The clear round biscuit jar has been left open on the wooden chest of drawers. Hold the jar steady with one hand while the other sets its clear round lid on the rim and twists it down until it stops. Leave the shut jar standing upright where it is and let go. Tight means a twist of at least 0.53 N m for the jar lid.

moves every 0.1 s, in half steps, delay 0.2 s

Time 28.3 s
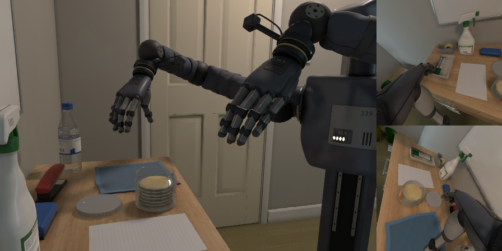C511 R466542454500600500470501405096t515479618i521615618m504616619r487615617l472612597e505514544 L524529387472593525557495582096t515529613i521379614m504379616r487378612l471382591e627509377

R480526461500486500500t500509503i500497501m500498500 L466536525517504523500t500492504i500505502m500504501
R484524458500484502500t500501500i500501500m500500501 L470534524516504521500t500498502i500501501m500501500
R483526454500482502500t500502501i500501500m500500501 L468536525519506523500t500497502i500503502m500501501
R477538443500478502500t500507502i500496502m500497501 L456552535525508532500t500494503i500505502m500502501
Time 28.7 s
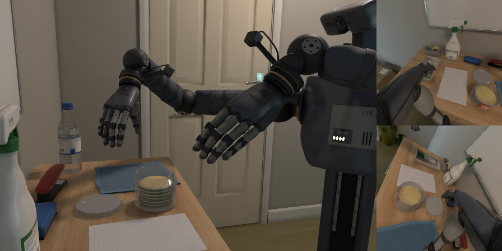C511 R461548445501600500482500402096t515481619i521613620m504614620r487615617l472612597e496539527 L515536394457582538561495579096t515525615i521381615m504381616r487378612l471382591e627520374

R471556432500472500500t500500501i500499500m500500499 L444572546532510541500t500502499i500499499m500499500
R468568429500468500500t500498499m500501499 L442584546535510544500m500498499
R471570436500468502500 L446584545535508542500e491616528
R478568451500472502500m500501500 L455578541530508539500e490586531
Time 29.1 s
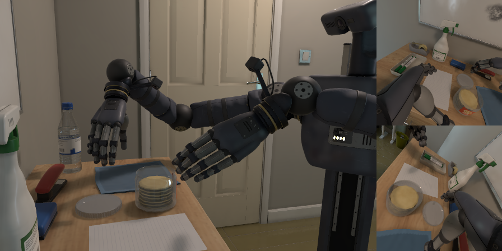C511 R456558432501600500501500400096t515483620i521612620m504613621r487615617l472612597e494548508 L504548403443559556568495574096t515524616i521382616m504381617r487378612l471382592e625541376

R483562465498478502500 L466568533525508534500e489560529
R490546478498484500500 L478552523519506525500e490540522
R496530489500490500500 L487536515513502516500e492520514
R499514496 L493516507e496512509
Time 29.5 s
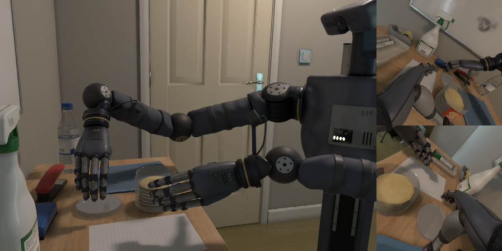C511 R451572422500600500520500402096t515480618i521613619m504615621r487615617l472612597e494551496 L495563412435529570573499568096t515527615i521380615m504379616r487378612l471382592e623555382

R500502500500498502500 L498502502500500502500e499506504
hold
hold
L502500498
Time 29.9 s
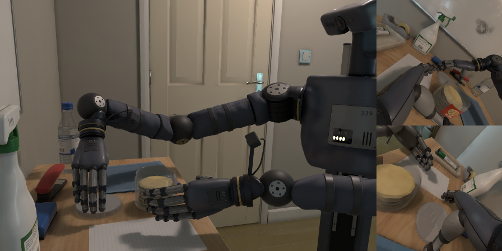C511 R450575421500600500524500403096t515480618i521613619m504615621r487615617l472612597e494551495 L494566414434523572573500568096t515527615i521380615m504379616r487378612l471382592e622557383

hold
R502504502 L495504507
R504510501 L483510520
R504516501498500498500 L474514532502500502500
R502520500 L465516539t500499500r500501501
